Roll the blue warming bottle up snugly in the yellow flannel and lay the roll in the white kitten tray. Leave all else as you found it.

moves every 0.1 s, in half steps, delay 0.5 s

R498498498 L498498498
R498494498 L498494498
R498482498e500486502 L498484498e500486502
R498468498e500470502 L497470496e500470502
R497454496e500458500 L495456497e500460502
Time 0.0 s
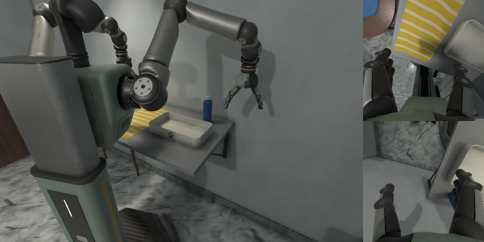C528 R569578437501600500403501523126t500425645i523574647m500574647r477574647e496484450 L423569496500600500597500476126t500576645i523426647m500426647r477426647e348485483

R497446496e498456498 L496448499e502456498
R498446498e498456498 L498448498e502456498
R498454498e500458500 L498456498e502458500
R498460498e500460502 L498460498e502460502
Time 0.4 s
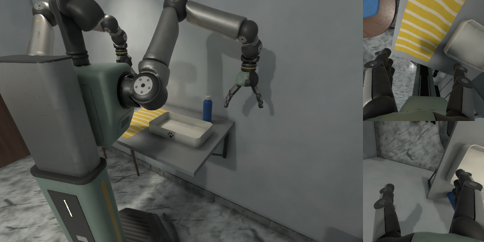C528 R569574437501600499403501523126t500425645i523574647m500574647r477574647e496480450 L423565496500600500597500476126t500576645i523426647m500426647r477426647e348482483

R498458498e500460502 L498458498e502460502
R498458498e500460502 L498458498e502460502
R498458498e500460502 L498460498e502460502
R498458498e500460502 L498460498e502460502
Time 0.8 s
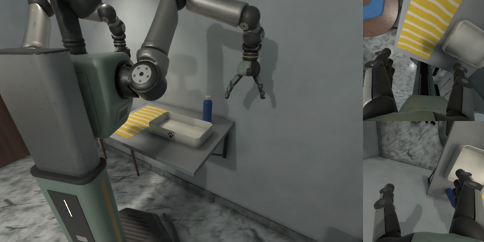C528 R569564437501600499403501523126t500425645i523574647m500574647r477574647e495471449 L423555496500600500597500476126t500576645i523426647m500426647r477426647e348472482

R498458498e500460502 L498458498e500460502
R498464498e503462504 L498464498e501462506
R496478499e503472507 L498478498e502472508
hold
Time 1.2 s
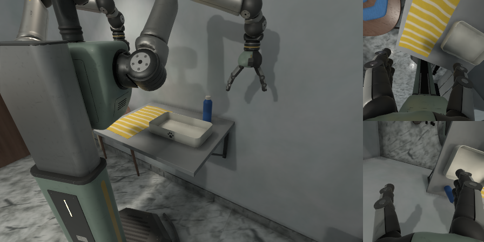C528 R569556437501600499403501523126t500425645i523574647m500574647r477574647e495464449 L423547496500600500597500476126t500576645i523426647m500426647r477426647e348465482

R498496498
hold
hold
hold
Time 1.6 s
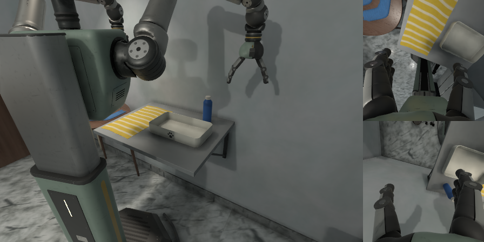C528 R569548437501600500403501523126t500425645i523574647m500574647r477574647e495455449 L423539496500600500597500476126t500576645i523426647m500426647r477426647e348457482

B498500497
B492499485
R497498496 B482497468
L498496490 B472496452
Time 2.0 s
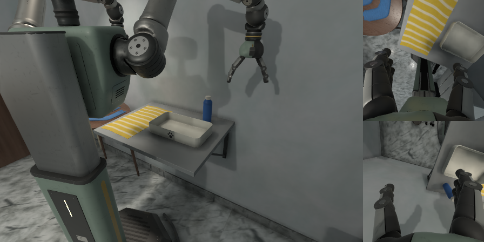C528 R569548437501600500403501523126t500425645i523574647m500574647r477574647e496454450 L423539496500600500597500476126t500576645i523426647m500426647r477426647e348455483

B466495442
B465495439
B469495446
B476497457
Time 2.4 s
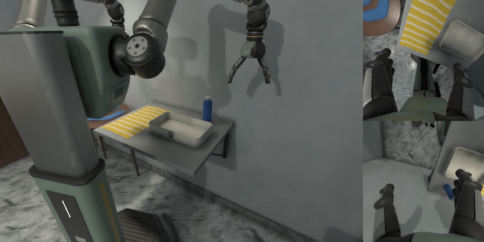C528 R570548431501600499403501526126t500425645i523574647m500574647r477574647e497454447 L426539494500600499596500474126t500576645i523426647m500426647r477426647e349455483

B486498475
hold
hold
hold
